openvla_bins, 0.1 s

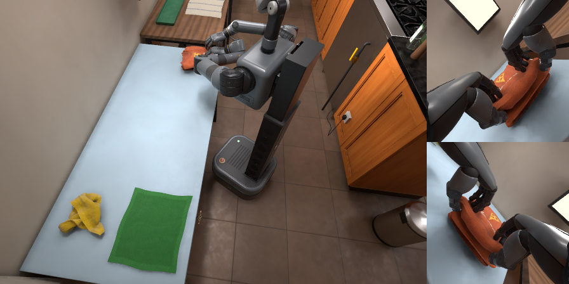R -15 -655 1582, -43 50 75, -85 5 -52, 29, tips 17 24 124, 26 70 125, 6 70 125, -15 70 121. L -14 -553 1513, -43 51 75, 88 44 20, 30, tips 17 -23 124, 26 -70 125, 6 -70 125, -15 -70 121. Base. Camera 1841, 2 -54 -84

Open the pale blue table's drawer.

130 128 127 128 129 128 89 128 127 128 128 128 128 128 129 128 128 128 128 129 128 127 128 128 128 91 128 129 128 128 128 128 128 128 128 128 128 128 128 128 128
